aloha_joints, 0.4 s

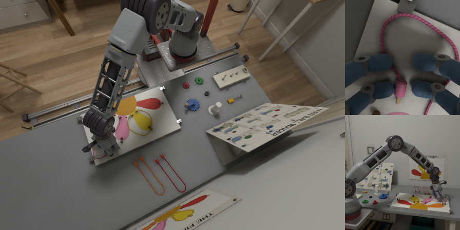R joints 56 46 85 -3 33 102, 689 -595 23, 12 -24 -96, -91 -42 -1, 21, tips 18 -19 131, 18 18 131, -18 18 130, -18 -19 130. Torso joints 341. Base. Camera 891 -418 790, -27 22 -94, 42 90 9
[0.985, 0.809, 1.487, -0.059, 0.582, 1.774, 0.17, 0.018, -0.019, 0.131, 0.018, 0.018, 0.131, -0.018, 0.018, 0.130, -0.018, -0.019, 0.130, 0.341, 0.000, 0.000, 0.000]

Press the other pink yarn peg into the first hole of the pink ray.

[0.988, 0.830, 1.443, -0.056, 0.604, 1.768, 0.17, 0.018, -0.018, 0.131, 0.018, 0.019, 0.131, -0.018, 0.018, 0.131, -0.018, -0.019, 0.130, 0.341, 0.000, 0.000, 0.000]
